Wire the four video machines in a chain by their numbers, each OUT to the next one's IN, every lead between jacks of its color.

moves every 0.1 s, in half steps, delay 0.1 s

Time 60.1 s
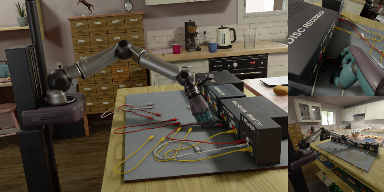C516 R568627581541591499498500400012t517529606i517568609m506543574r490540566l479539559e472550651

hold
hold
hold
R498498498
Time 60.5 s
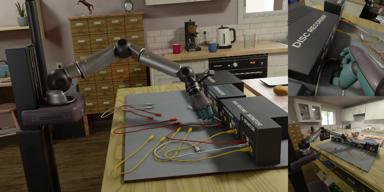C516 R569625583541591499498500400011t517529606i517566608m506543574r490540566l479539559e472550651

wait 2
R494506498500500502500
R490514497500498506500
R486526495501498508500
R486530495501500510500
R488530497
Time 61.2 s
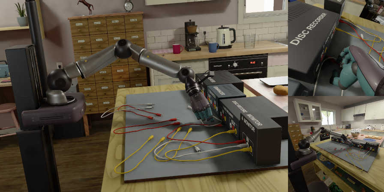C516 R568628582538592499499500400011t517529606i517566608m506543574r490540566l479539559e473551650

R492522499
R496514500
R496506502502498500500
R495504510502492500500i500499500
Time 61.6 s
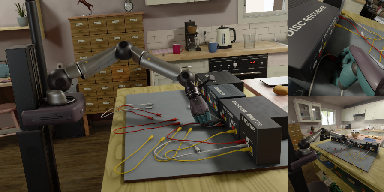C516 R566631582536593499498500400011t517529606i517566608m506543574r490540566l479539559e473552650

R492502521500486500500
R489502533500478500500
R487502541500474500500
R487502543500472500500i500498500
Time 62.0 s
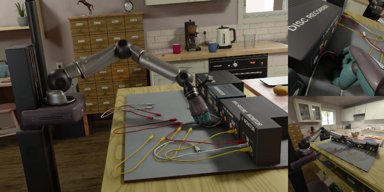C516 R565632585536593502506500400011t517529606i517567608m506543574r490540566l479539559e471548652

R489500541500474500500
R493496533
R496488522
R502476506502502496500i500496499
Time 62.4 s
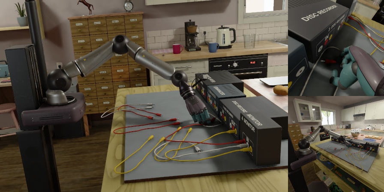C516 R564631591535593507519500402011t517529606i517567608m506543574r490540566l479539559e468544654

R507464487501510492500
R512460475501516492500i500499500
R512464471501518492500i500501500
R510476475502516494500
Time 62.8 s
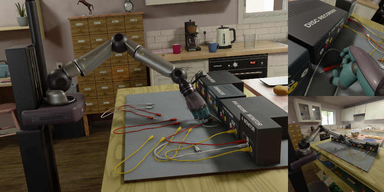C516 R565626590539592505514500401010t517529606i518564608m506543574r490540566l479539559e468543653

R504486480502514494500i500501500
R503492488
R500496494
hold
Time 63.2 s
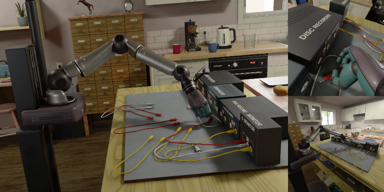C516 R567624587542591503507500400010t517529606i518565608m506543574r490540566l479539559e469545653

hold
R498494498500498498500
R498488498500494500500
R498484498500486500500
R496486498500478500500
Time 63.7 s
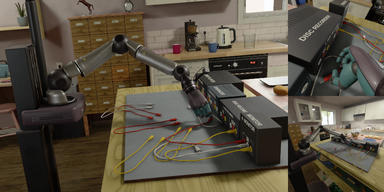C516 R567623587542591504508500400010t517529606i518565608m506543574r490540566l479539559e468543652

R496488498500468500500
R496488498500462500500
R496488498500456500500
R496488500500454498500
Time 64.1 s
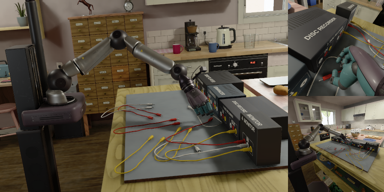C516 R567621587540591511526500403010t517529606i518565608m506543574r490540566l479539559e466534645

R496488500500452498500
R496488500500452498500
R496490500500452500500
R496488500500454500500
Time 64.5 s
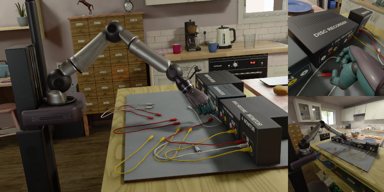C516 R566619588536591521551500414010t517529606i518565608m506543574r490540566l479539559e463524628

R496490502500454500500
R496488502502454498500
R496490502502458498500
R498488500502464498500
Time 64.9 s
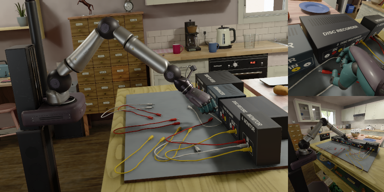C516 R565618589529591530572500431010t517529606i518565608m506543574r490540566l479539559e459521607

R498490500500472500500
R498494500500480500500
R498496500500488500500
hold
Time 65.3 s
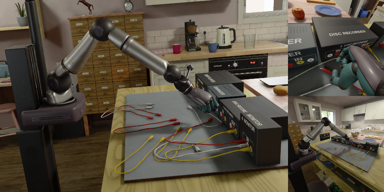C516 R565617589524591534582500443010t517529606i518565608m506543574r490540566l479539559e456521596

hold
hold
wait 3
R496500502
hold
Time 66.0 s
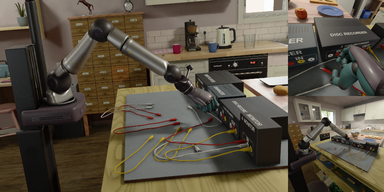C516 R565617589524591535583500444010t517529606i518565608m506543574r490540566l479539559e456522595

hold
hold
R500508504
R505522510
R509546517502498500500
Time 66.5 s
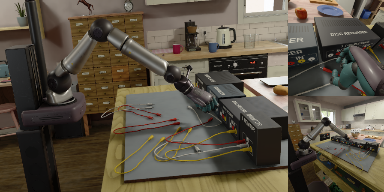C516 R565618589524591535583500444010t517529606i518565608m506543574r490540566l479539559e457522596

R514560521t501505500i501495500
R514566523
R512560519i500495500
R507542513i500495500
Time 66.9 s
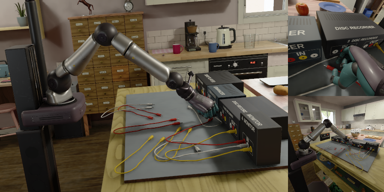C516 R568628593523590536583500445004t518533606i518561608m506543574r490540566l479539559e462529596

R503526508t500501500i500495500
Rt500501500i501495500
Rt500503500i500499500
Rt500504498i501495497m500500499r500500499l500500499
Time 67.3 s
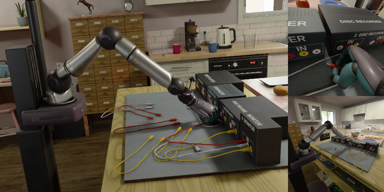C516 R568632594524590536583500445001t518534606i519557608m506543574r490540566l479539559e463530596

Rt501509495i502490494m500500497r500500497l500500498
Rt501513492i503486491l501500497
Rm500500497r500500497
Rt501514493i502485492m500500497r500500497l501501497
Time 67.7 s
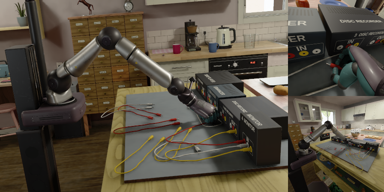C516 R568632594524590536583500445000t518535605i519557607m506543571r490540563l479539557e463531596

Ri503485492m500500497
R494500496m500500497r500500497l500500498
R491498491t501514492i502485491m500500497l500500498
R482492477m500500497r500501497l500500498
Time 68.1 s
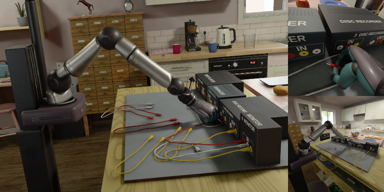C516 R568632594524590536583500445000t518535606i519556608m506543567r490540560l479540554e463530596

R471482462
R466462451498502500500m500501498r500501498l500501498
R468434446498506498500t501510494i502489493m500501498r500501498
R478428446496516494500t501506497i501493496m500501498
